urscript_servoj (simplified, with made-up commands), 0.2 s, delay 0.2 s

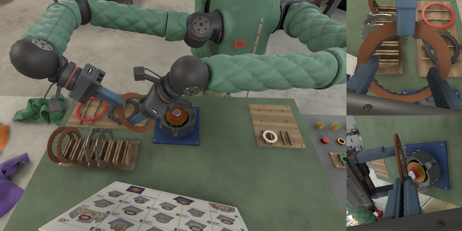R joints 52 111 -39 107 148 -82 23, 496 -631 255, 22 67 -71, -22 -67 -71, 3. L joints 103 -16 -82 78 -67 53 -29, 512 -585 218, -24 -67 -70, -88 46 -14, 73. Torso joints 475. Camera 839 -536 629, -56 10 -82, 24 97 -5
right: servoj([0.9155, 1.9364, -0.6821, 1.8703, 2.5815, -1.4351, 0.3986])
right: rq_move(249)
left: servoj([1.7976, -0.2778, -1.4253, 1.3619, -1.1608, 0.9241, -0.5010])
left: rq_move(87)
set_torso([0.475])

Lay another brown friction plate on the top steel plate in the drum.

right: servoj([0.9153, 1.9356, -0.6811, 1.8678, 2.5827, -1.4388, 0.3982])
right: rq_move(195)
left: servoj([1.7975, -0.2760, -1.4262, 1.3640, -1.1618, 0.9224, -0.4989])
left: rq_move(81)
